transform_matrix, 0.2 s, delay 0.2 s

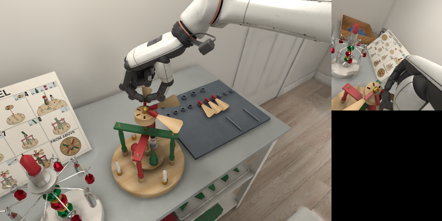R 591 222 264, -3 14 -99, 59 80 10, 0, tips 25 53 154, 26 77 157, 9 64 89, -14 61 79, -31 59 72. Base. Camera 188 417 644, 61 -40 -68, -55 -84 1
matrix: -0.804 0.593 -0.034 0.591 0.583 0.799 0.144 0.222 0.113 0.096 -0.989 0.264; gripper: 0.000; thumb: 0.025 0.053 0.154; index: 0.026 0.077 0.157; middle: 0.009 0.064 0.089; ring: -0.014 0.061 0.079; little: -0.031 0.059 0.072
base: 0.000 0.000 0.000

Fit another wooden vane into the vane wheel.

matrix: -0.805 0.591 0.056 0.588 0.593 0.800 0.085 0.223 0.006 0.102 -0.995 0.258; thumb: 0.026 0.059 0.151; index: 0.027 0.071 0.154; ring: -0.014 0.062 0.079; little: -0.030 0.058 0.073
